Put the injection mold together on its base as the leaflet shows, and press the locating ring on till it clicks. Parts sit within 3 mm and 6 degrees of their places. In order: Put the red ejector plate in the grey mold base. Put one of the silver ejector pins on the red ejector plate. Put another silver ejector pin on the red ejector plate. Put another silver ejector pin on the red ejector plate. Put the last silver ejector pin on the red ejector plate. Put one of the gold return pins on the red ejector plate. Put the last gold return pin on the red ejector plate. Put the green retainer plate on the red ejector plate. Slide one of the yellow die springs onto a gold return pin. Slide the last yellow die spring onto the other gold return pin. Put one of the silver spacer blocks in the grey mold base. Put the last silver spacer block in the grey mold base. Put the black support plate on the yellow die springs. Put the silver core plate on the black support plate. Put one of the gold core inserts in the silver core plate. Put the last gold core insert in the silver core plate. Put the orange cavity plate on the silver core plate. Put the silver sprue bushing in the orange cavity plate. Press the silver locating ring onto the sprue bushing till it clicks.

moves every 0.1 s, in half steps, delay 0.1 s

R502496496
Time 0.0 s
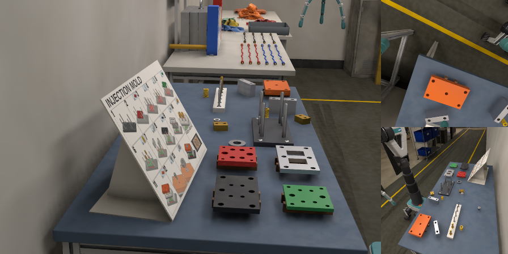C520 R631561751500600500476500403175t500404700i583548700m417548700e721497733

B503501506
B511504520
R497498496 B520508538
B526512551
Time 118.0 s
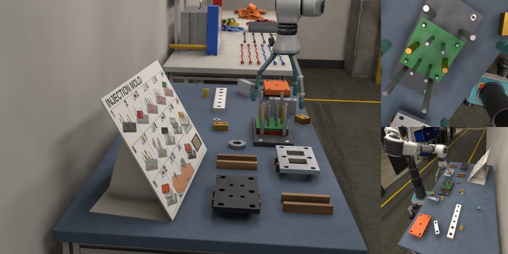C520 R570599614501600498600498492169t500408700i578545700m422545700e622500686

R504464497
hold
hold
hold
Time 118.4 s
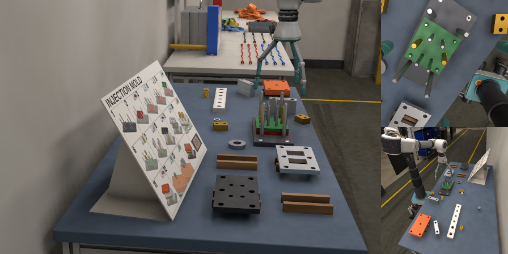C520 R571593614502600499600498492167t500410700i578545700m422545700e622498687

hold
B499494501
B498483503
R501498503 B496470505
B495459507
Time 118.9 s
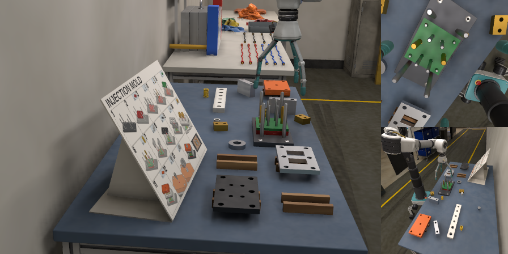C520 R570593616502600499600498493167t500410700i578545700m422545700e621498693

B494450509
B493444510
B493442510
B493443510
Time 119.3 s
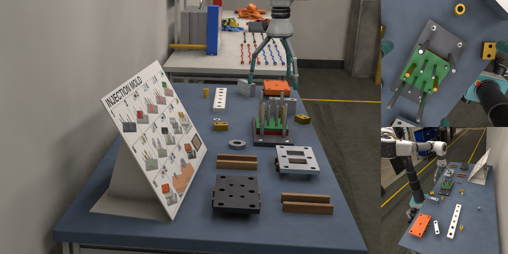C520 R567593637503600499600497496167t500410700i578545700m422545700e616499714

B493446510
B494452509
B495460507
B496470505
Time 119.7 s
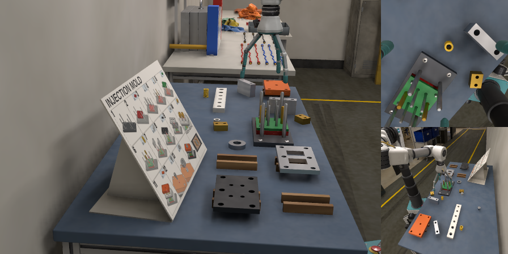C520 R563593657503600498600497498167t500410700i578545700m422545700e610498732

B498482503
hold
hold
hold
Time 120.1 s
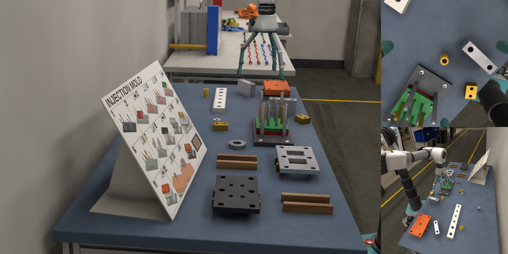C520 R561593662503600498600497499167t500410700i578545700m422545700e607498736

hold
hold
hold
hold
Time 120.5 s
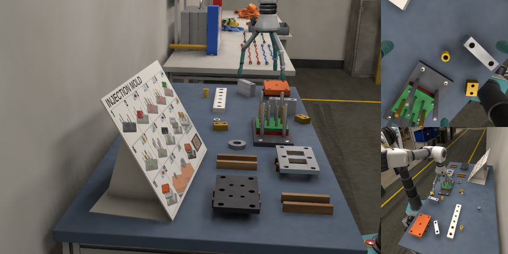C520 R562593660502600499600498499167t500410700i578545700m422545700e608498736

hold
hold
hold
R504502497500504500500
R505510496500508500500t500506500i495497500m505497500
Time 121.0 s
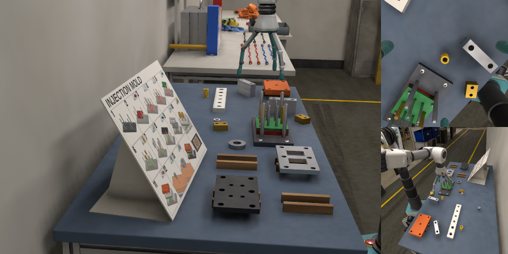C520 R562593661503600499600497499167t500410700i578545700m422545700e608498737

R507518495502512501500t500511500i490494500m509494500
R508524493502514501500t500511500i490494500m509495500
R509530491501518503500t500511499i491494499m509495499
R509536491499522502500t500511500i491494500m509495500
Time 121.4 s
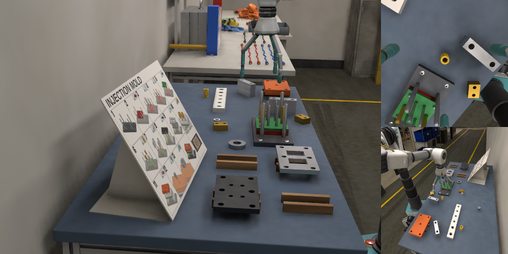C520 R562597661502600499600498492144t500422700i568539700m432539700e608500736

R509540491500524500500t500511500i490494500m509495500
R509542491502526501500t500512500i489494500m510494500
R509542491502526501500t500511500i490494500m509494500
R509542491501526503500t500511500i490494500m509494500
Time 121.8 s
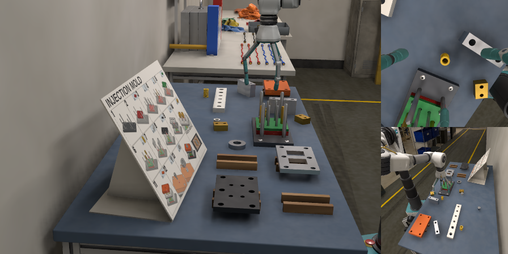C520 R563604659502600499598498478114t500437700i555531699m444532700e606503735

R511538492499524502500t500512500i489494500m510494500
R511536492499522502500t500512500i489494500m510495500
R508536493500518500500t500512500i489494500m510495500
R505540494502514501500t500512500i490494500m510494500
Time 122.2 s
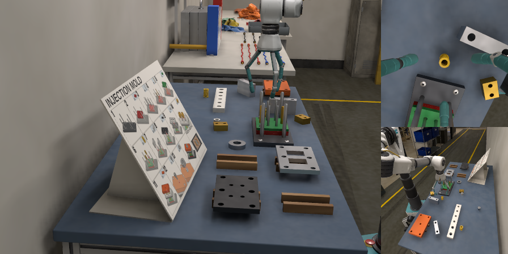C520 R564611658501600499594499465085t500453700i541524699m456525700e605505733

R505536496502510501500t500512500i490494500m510494500
R505530496t500512500i490494500m510494500
R504518497t500512500i490494500m511494500
Rt500512500i489494500m511494500
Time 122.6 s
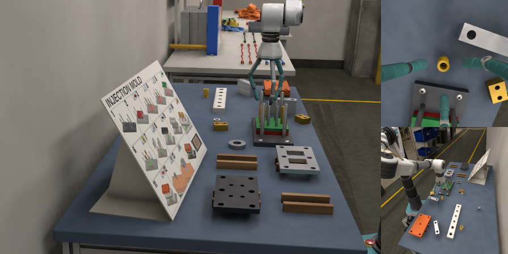C520 R565617658501600500591499460055t500468700i529516700m468518700e603508732

R503500499499500502500t500506500i495498500m511494500
Rt500504500i496498500m505497500
Rt500502499m502499499
Rt500507498i491495498m507496498
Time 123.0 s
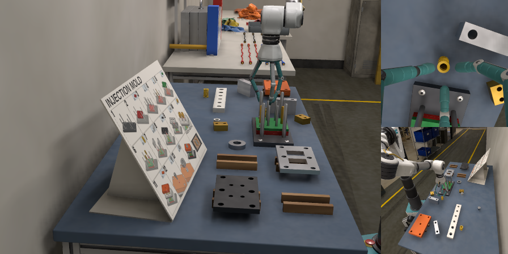C520 R565618658500600499591499460034t500478700i521512700m479512700e604508732

R502506501t500502499i498499499m503498499
R499518502t500498501i500500501m500500501e496500495
R499530502i503502501
R499534502
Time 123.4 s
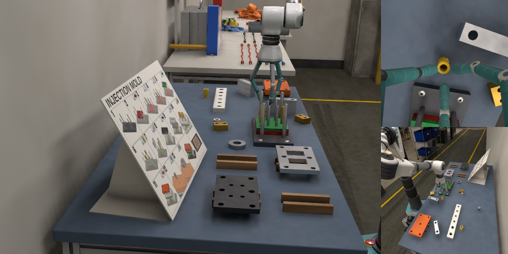C520 R564619658500600499591499460029t500479699i518511699m482510699e603508731

R502534501502500501500
R503532499
R504524497
hold
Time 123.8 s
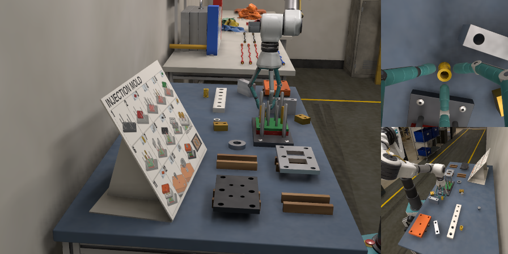C520 R564625658500600500591500460031t500478700i519511699m481511700e602510730

hold
hold
hold
Rt500505500i496497500m505497500
hold
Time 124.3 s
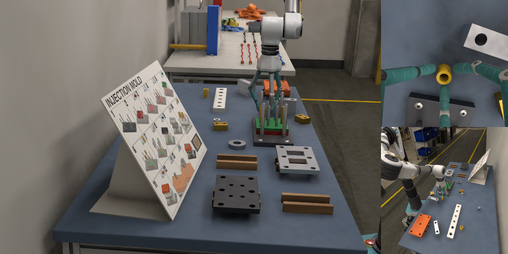C520 R564627658500600500591500460031t500478700i519511699m481511700e602511730

Rt500505500m505497500
Rt500505500i496498500m505497500
Rt500505500i496498500m505497500
Rt500501500i496498500m501499500
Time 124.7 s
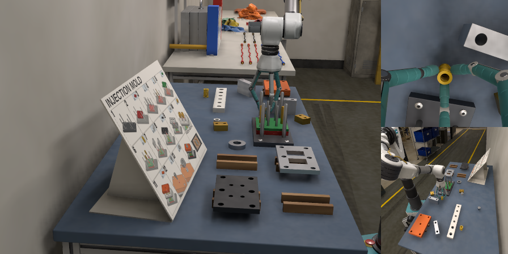C520 R564627658500600500591500460018t500485700i514508700m487508701e602511730

Rt500504498i495497498m506497497
Rt500508497i490494496m511494495
Rt500511496i488493495m514492494
Rt500508497i490494496m510494496
hold
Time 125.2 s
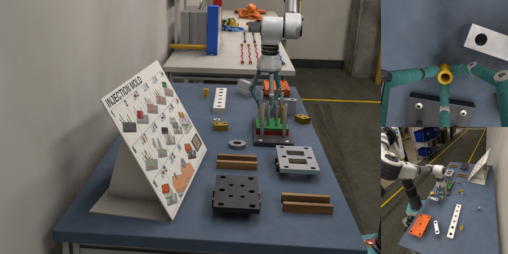C520 R564627658500600500591500460016t500486699i513508700m488507699e602511730

Rt500507498
hold
hold
R503478486
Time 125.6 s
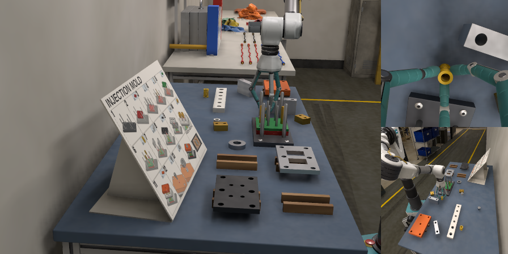C520 R564627658500600500591500460016t500486699i513508699m488507699e602511730

R507456470500498500500
R510426449500496500500
R515406436500494500500
R514390424500492500500
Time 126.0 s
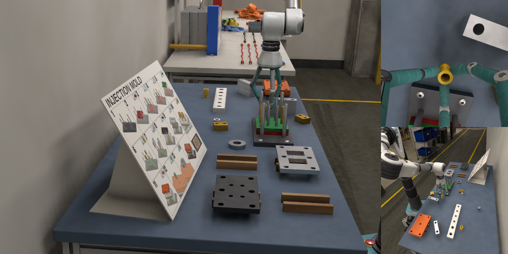C520 R565619653500600500592500461016t500486699i513508699m488507699e600508728

R516388421500492500500e469458473
R516394425500492500500m510496497
R514406433501494498500
R514424442501494498500
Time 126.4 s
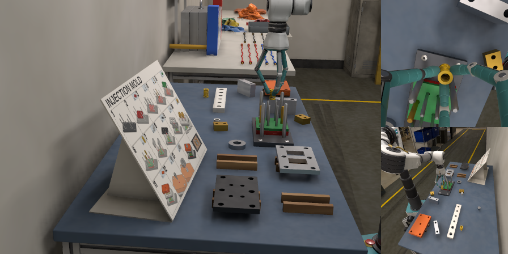C520 R567601641499600500594500465016t500486699i513508699m488507699e594502723

R513444444
R514470438500494500500
R515490427500494500500
R516514416498492499500
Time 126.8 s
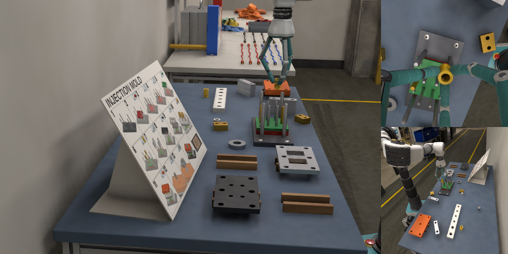C520 R569593631500600500595500468016t500486699i514508699m488507699e588499716

R516530412498492499500
R516536421498492499500
R515534436500494500500e471520442
R511522461e483506467
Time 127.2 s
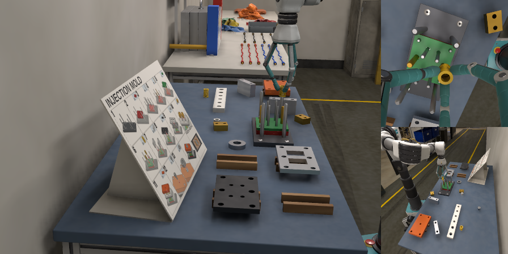C520 R571598617501600499596499472016t500486699i514508699m488507699e581503704

Re494504486
R504500493
hold
hold
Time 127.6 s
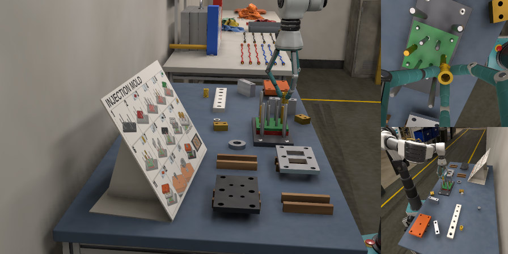C520 R571600613501600500596499473016t500486699i514508699m488507699e580503701

R501498498
R500502500t500506498i489494495m510495496
R498504504
R498508504
R498510504
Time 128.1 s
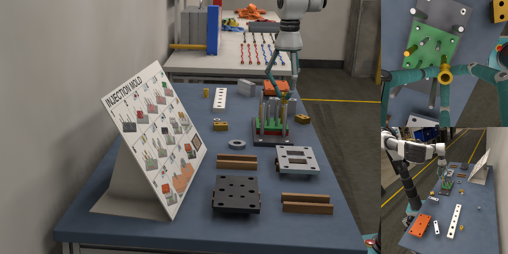C520 R571601614501600499596499473016t500486699i513508699m488507699e580504702

R500510500
R503510499
R503508499
R503506499
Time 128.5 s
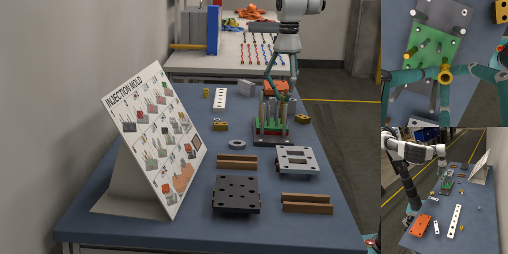C520 R571603614501600500596499473016t500486699i513508699m488507699e580505702

R503504499
R503506499
R504508497
R504508497
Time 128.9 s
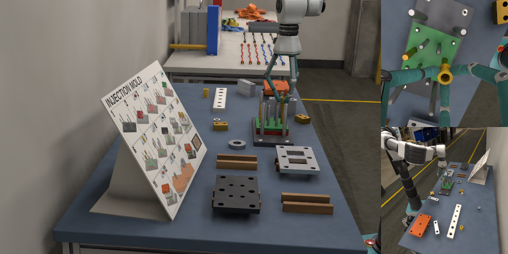C520 R571604614501600500596499473016t500486699i513508699m488507699e580506702

R504506497
R503502499
hold
hold
